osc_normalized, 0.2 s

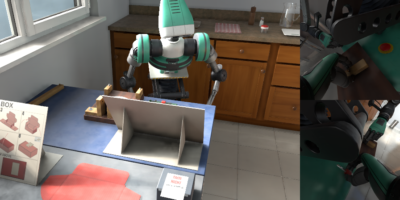R 199 -89 282, -31 0 -95, -1 100 0, 14, tips 15 33 124, 23 62 125, 6 62 125, -10 43 56, -22 42 51. L 232 134 301, 1 0 -100, 19 98 0, 20, tips 15 -30 124, 24 -65 125, 7 -65 125, -10 -42 56, -22 -42 51. Base. Camera 1994 -347 1542, -88 9 -46, 10 99 0

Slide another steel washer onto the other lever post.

[0.029, -0.002, 0.000, 0.001, -0.006, 0.000, 1.00, 0.000, 0.000, 0.000, 0.000, 0.000, 0.000, 0.000, 0.000, 0.000, 0.000, 0.000, 0.000, 0.000, 0.000, 0.000, 0.000, 0.000, 0.000, 0.000, 0.000, 0.000, 0.89, 0.000, 0.000, 0.000, 0.000, 0.000, 0.000, 0.000, 0.000, 0.000, 0.000, 0.000, 0.000, 0.000, 0.000, 0.000, 0.000, 0.000, 0.000]
